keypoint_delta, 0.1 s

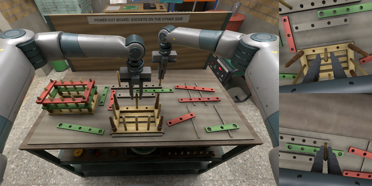R 131 490 597, 0 100 0, 100 0 1, 11. L -20 459 404, 0 100 0, 100 0 2, 30. Base. Camera 594, -1 73 68, 100 1 0

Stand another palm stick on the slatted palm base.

R500494500512500500489500499 L492441514500501500500501500 B500500500
